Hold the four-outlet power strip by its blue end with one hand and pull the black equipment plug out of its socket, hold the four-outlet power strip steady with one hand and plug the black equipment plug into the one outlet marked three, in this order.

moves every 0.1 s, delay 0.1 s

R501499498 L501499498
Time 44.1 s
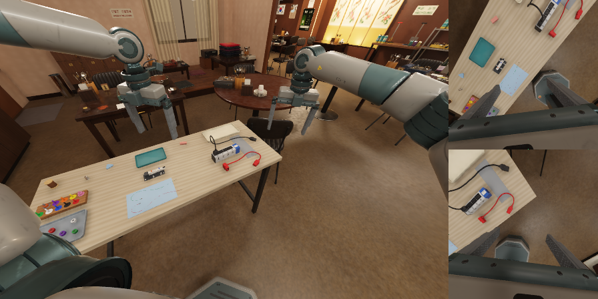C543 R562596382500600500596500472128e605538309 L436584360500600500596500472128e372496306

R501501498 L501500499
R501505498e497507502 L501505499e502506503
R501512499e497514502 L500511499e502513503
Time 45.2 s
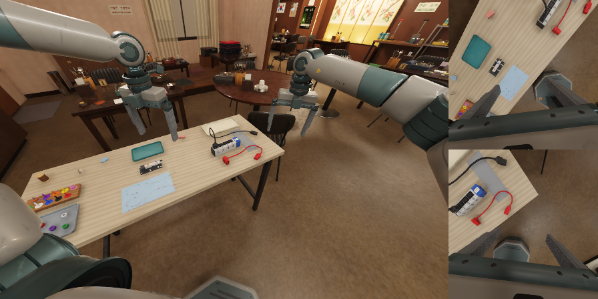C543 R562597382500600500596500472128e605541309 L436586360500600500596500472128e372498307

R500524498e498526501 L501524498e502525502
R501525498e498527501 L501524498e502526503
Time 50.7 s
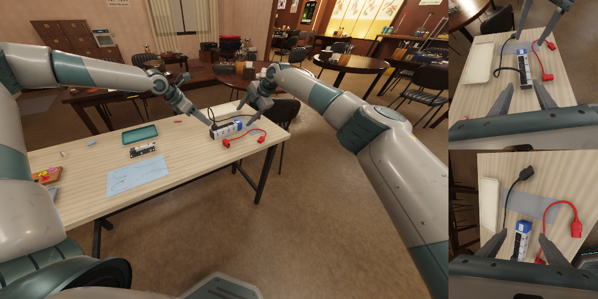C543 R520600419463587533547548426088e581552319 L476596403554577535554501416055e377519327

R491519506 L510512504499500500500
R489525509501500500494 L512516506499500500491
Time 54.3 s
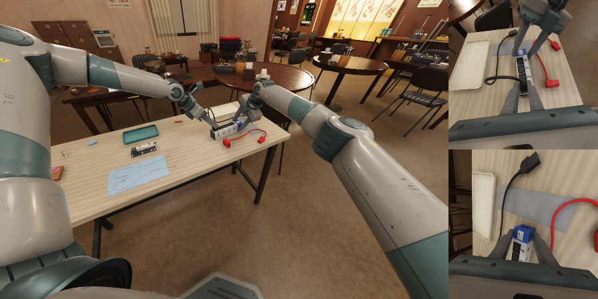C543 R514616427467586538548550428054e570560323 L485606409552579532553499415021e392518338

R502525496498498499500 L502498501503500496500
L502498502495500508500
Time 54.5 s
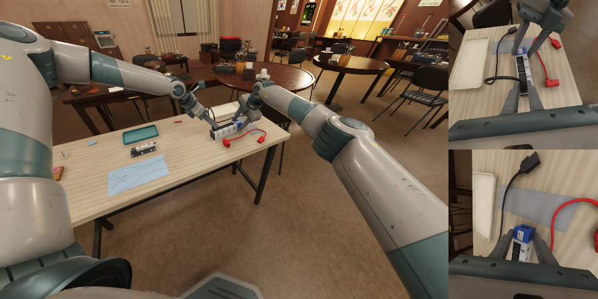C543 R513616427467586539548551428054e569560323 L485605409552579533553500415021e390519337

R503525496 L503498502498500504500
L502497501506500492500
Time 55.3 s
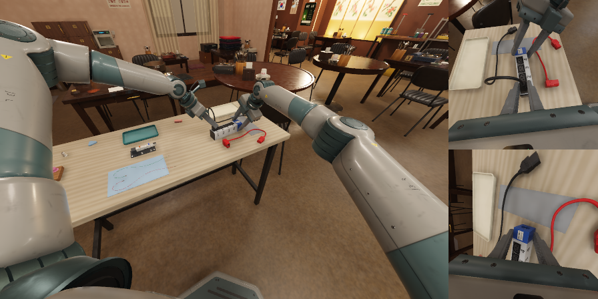C543 R513616427466586539548551428054e569560323 L485605409552579533554500416021e390518337

R503525496 L502496502498500504500
L502495500506500492500
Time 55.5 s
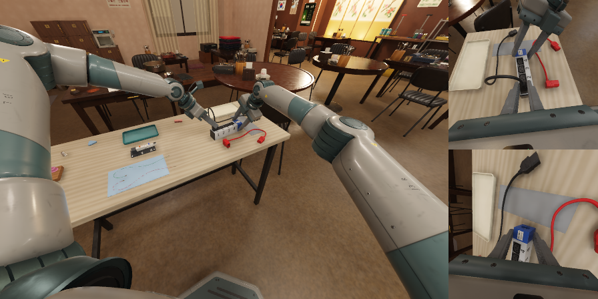C543 R514616427467586538548550428054e570560323 L485605409551580531553499415021e392518337

R503525496 L501496501504500496500
L502496502496500507500
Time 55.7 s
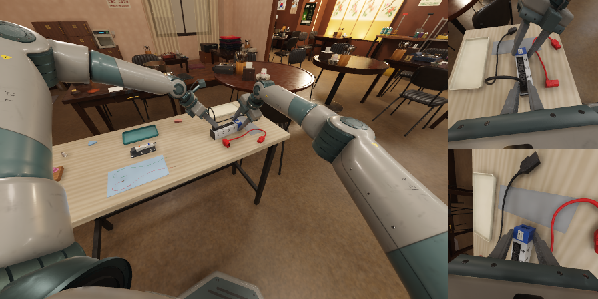C543 R513616427466586538547551428054e569560323 L485605409550581531554499416021e390518337

R503525496498499498500 L502495502498500504500
L502494501506500492500
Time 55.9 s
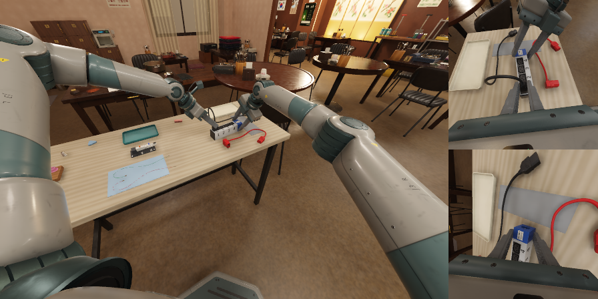C543 R514616427467586539548551428054e570560323 L485605409551580532553499416021e392518337

R502526496 L501495501503500496500
L501495502495500507500
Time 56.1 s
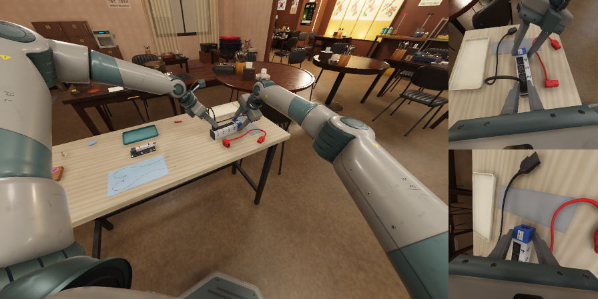C543 R513616427467586539548551428054e569560323 L485605409552579533554500416021e390518337

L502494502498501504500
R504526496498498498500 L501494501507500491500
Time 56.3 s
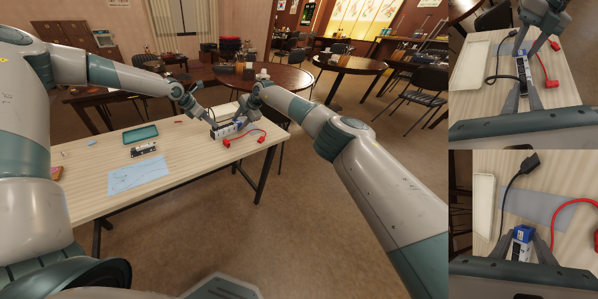C543 R514616427467586539548551428054e571560323 L485605409551580532554499416021e392518337

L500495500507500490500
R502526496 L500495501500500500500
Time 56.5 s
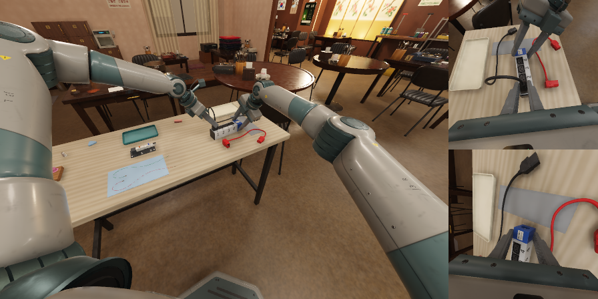C543 R513616427467586539548551428054e569560323 L485604409553578533553500415021e389519337

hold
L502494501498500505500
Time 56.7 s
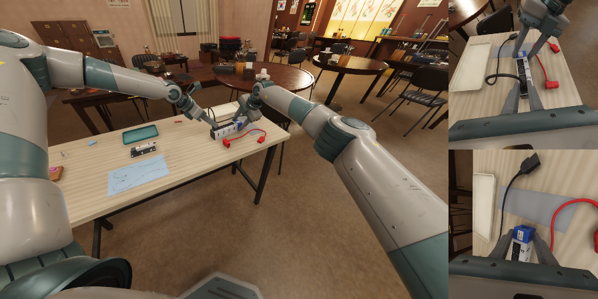C543 R514616427468586539548551428054e571560323 L485604409555576534554499416021e389520336

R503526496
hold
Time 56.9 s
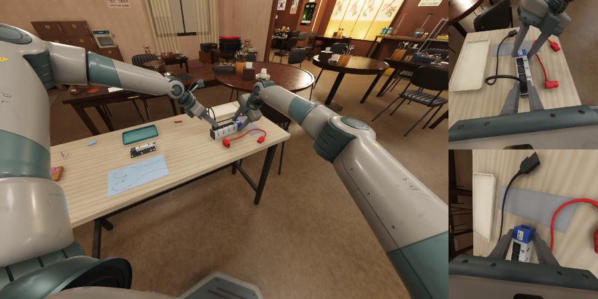C543 R514616427467586539548551428054e570560323 L485604409552579532554499416021e390518337

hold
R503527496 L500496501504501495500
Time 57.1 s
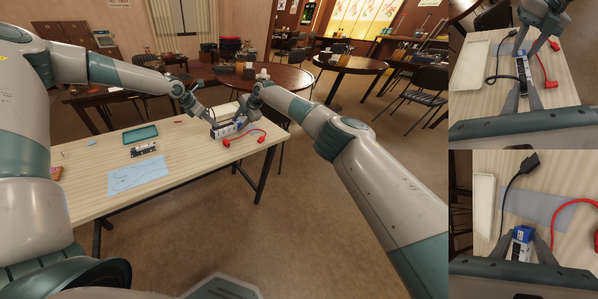C543 R514616427467586539548551428054e570560323 L485604409552579532554499416020e390518337

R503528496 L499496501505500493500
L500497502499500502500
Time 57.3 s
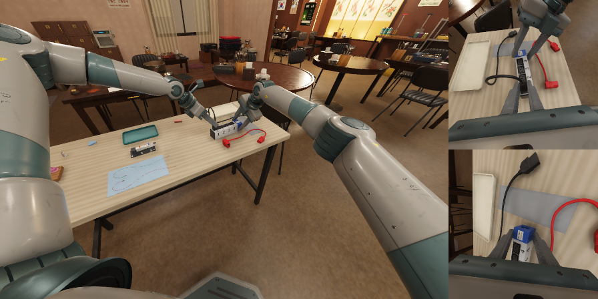C543 R514616427467586539548551428054e570560323 L485604409554577534553499415021e390518337

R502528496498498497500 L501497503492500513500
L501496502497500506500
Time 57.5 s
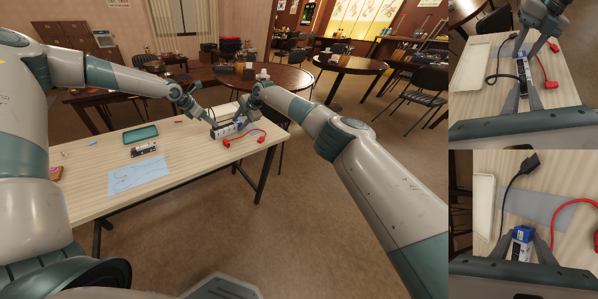C543 R514616427467586539548551428054e570560323 L485604409555576534553499415020e388520336

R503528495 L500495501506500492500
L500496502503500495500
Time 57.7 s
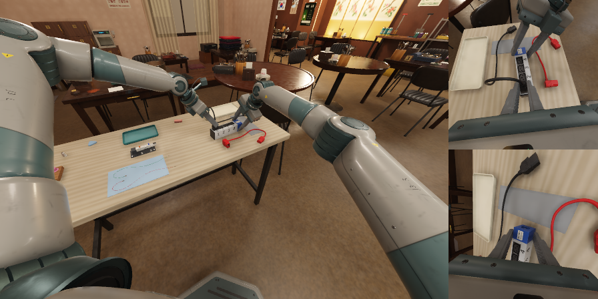C543 R514616427467586539547551428055e570560323 L485604409548582530553500415020e393517338

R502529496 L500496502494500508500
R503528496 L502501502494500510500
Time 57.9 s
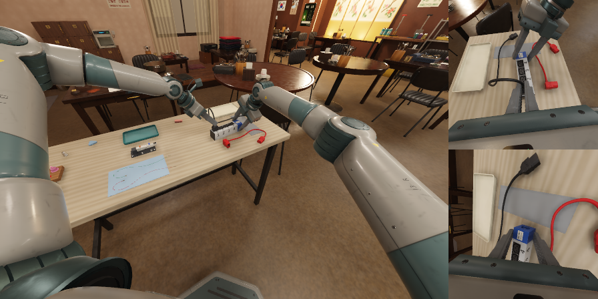C542 R514616427468586540548551429055e571560323 L486602410554578533553499415008e389519336

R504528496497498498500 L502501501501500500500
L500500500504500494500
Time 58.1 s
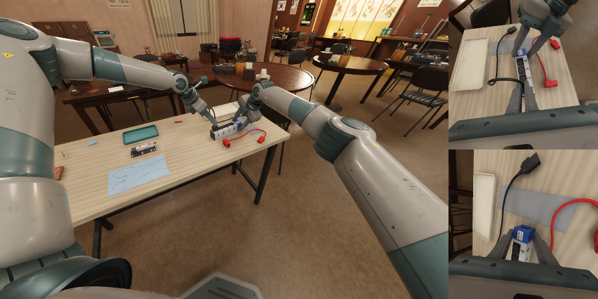C542 R514616427468586540548551429055e570560323 L486602410548583529553499415008e394517338

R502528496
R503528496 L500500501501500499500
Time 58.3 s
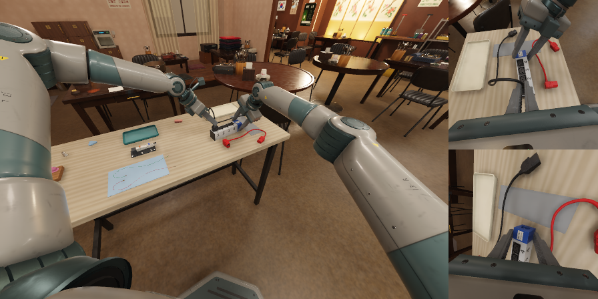C542 R514616427468586540549551429055e570560323 L485602410551580532553499415008e391518337

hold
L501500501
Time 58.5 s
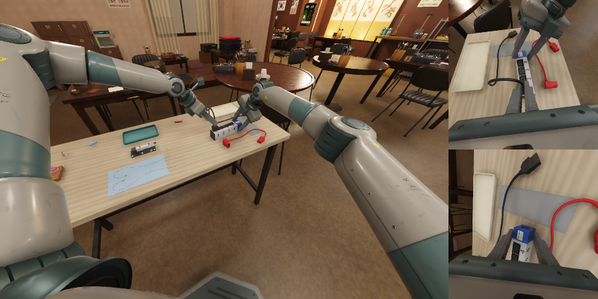C542 R514616427468586540549551429055e571560323 L485602409552579532553499415008e390518337

hold
L501500501500500500534
R503528496496499500500 L501499500
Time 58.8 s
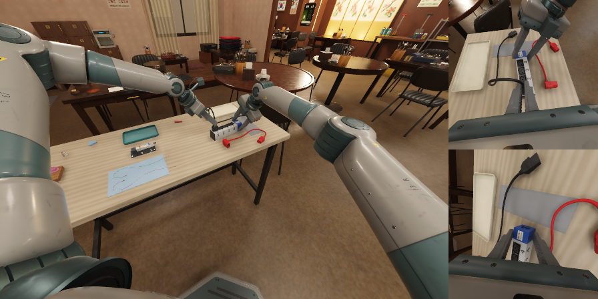C542 R514616427468586540549551429055e571560323 L485602409552579532553499415008e390518337

R503528496495499501500 L501499498
L501504498
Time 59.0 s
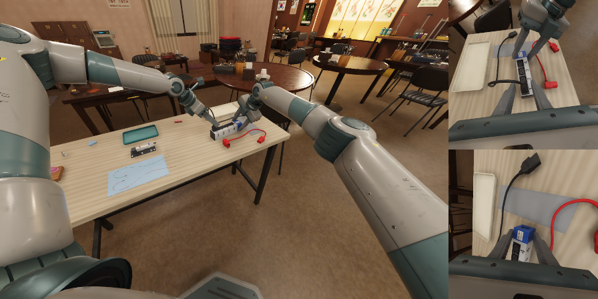C542 R514616427468586540549551429055e571560323 L485602409552579532553499415042e390518337

R503528496495499501500 L501509499501499499500
L502514500501497499500
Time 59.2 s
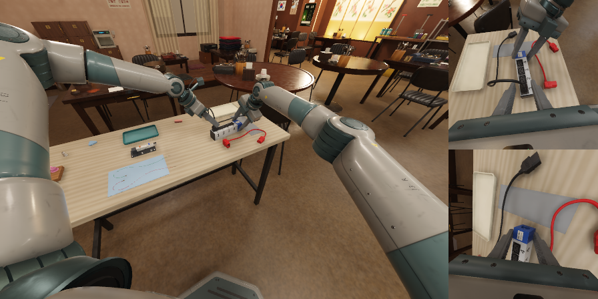C542 R514616427467586539549551429055e570560323 L485602409552579532553499415042e390518337

L502516500501497499500
L502514500501497499500
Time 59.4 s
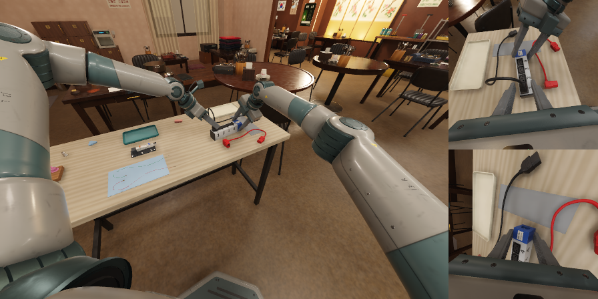C542 R514616427467586539549551429055e570560323 L486605409553578534555500416042e390518337

L501512500501498499500
L501507500
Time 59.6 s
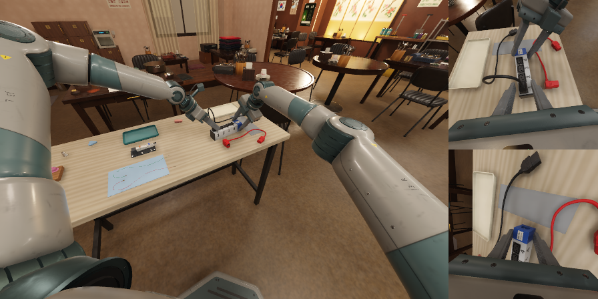C542 R514616427467586539549551429055e570560323 L486607409553577536556500417042e391517337

hold
hold
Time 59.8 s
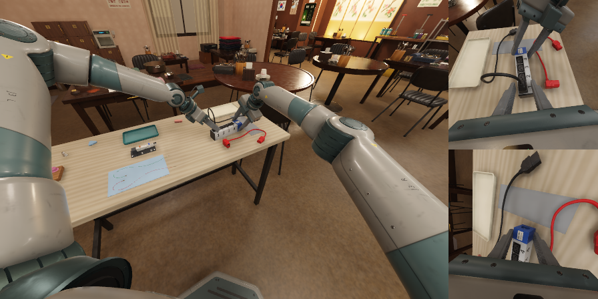C542 R514616427467586539549551429055e570560323 L486608408553577536556500417042e392517338

L501501501500500500490
hold
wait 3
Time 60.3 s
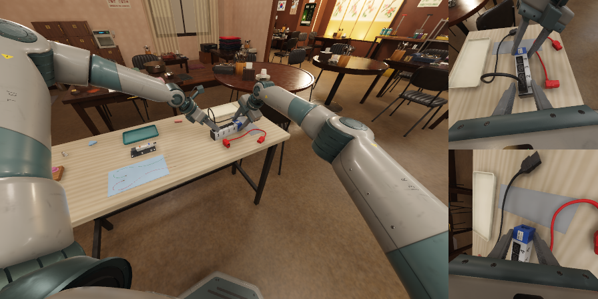C542 R514616427467586539549551429055e570560323 L486608409553577536556500417042e392517338

hold
L501501500500500500468
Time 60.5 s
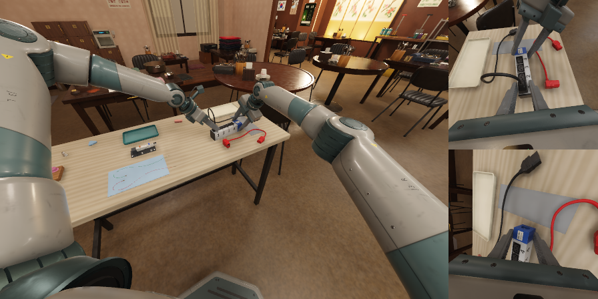C542 R514616427466586539549551429055e570560323 L486608409553577536556500417032e392517338

hold
hold
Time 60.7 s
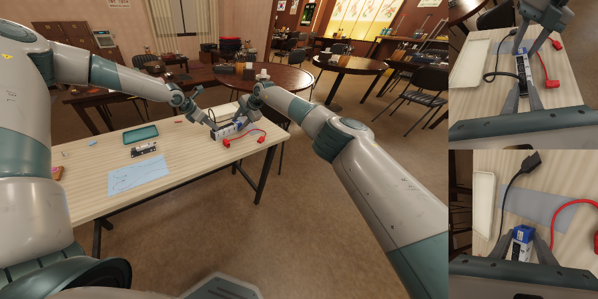C542 R514616427466586539549551429055e570560323 L486608409553577537557500417021e392517337

hold
hold
hold
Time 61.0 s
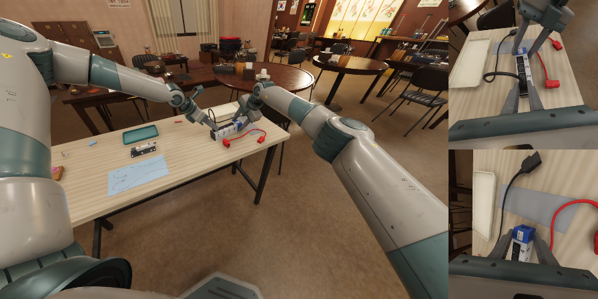C542 R514616427466586539549551430055e570560323 L486608408553576537557500418021e392517337

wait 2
L500498501502500496500
R503529497 L500495501504500494500e492499495
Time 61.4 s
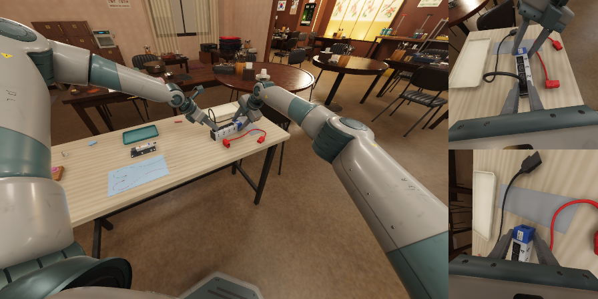C542 R514616427466586538550551430055e570560323 L486608408553576537557500418021e392517337

L501494502498500504500e507493501
L503492503491500514500e525487507
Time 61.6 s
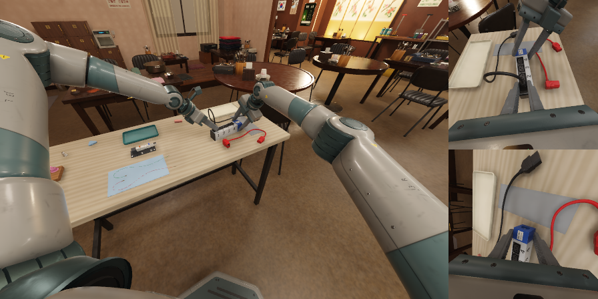C542 R514616427466586538549551430055e570560323 L485608408555574538557500418021e390517337

R504529496 L502492502496500506500e509493502
R504530496 L500494500505500493500e487501493
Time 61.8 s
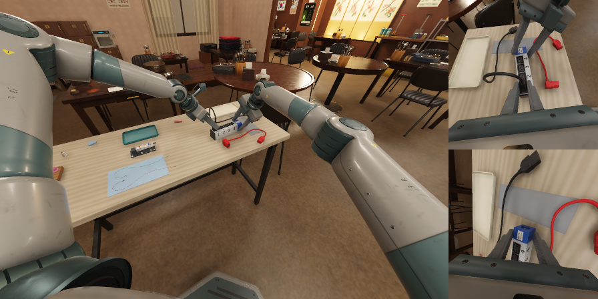C543 R514616427465586538548551429055e569560323 L486607409548581533557500418021e394515338

R503530496498500497500 L499496500503500496500
L500496501495500508500
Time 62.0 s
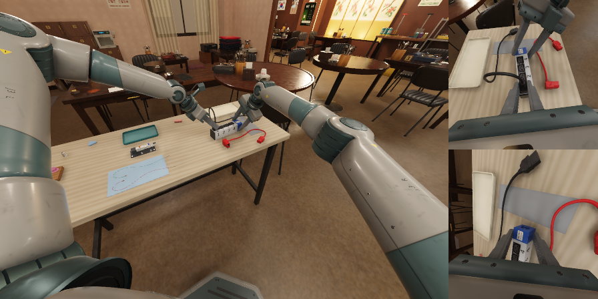C543 R514616427465586538548551429055e569560323 L486607409553577537557500418021e393515337

R503530496 L501494501498500504500
L499495499506500492500
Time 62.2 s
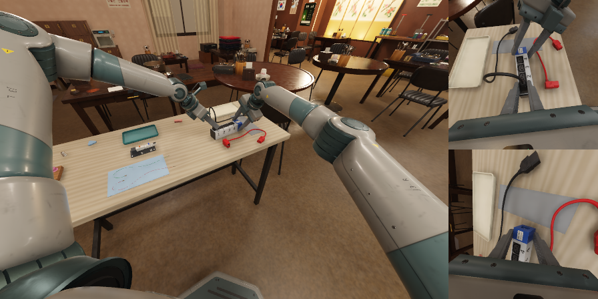C543 R514616427465586538548551429055e570560323 L486606409548582533557500418021e395515337

R503530496 L499496500503500496500
R502530496497499497500 L500496501495500507500
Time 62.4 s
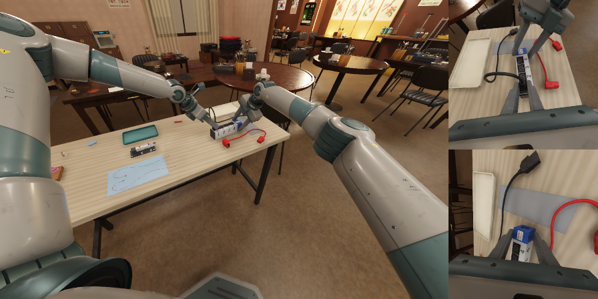C543 R514616427465585539548552429055e570560323 L486606409553577537557500418021e393515337

L501494501498500504500
R504530496 L499495499506500492500
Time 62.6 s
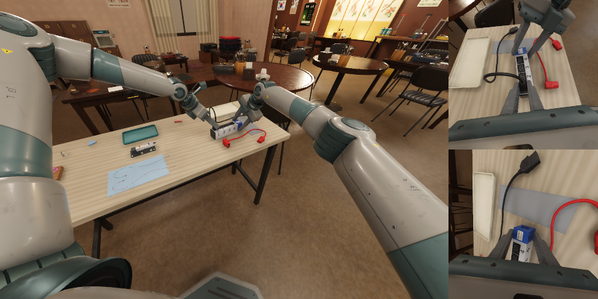C543 R514616427465585538548552429055e571560323 L486606409548582533557500418021e394515337

L498496500503500496500
R502530496 L500496501495500507500
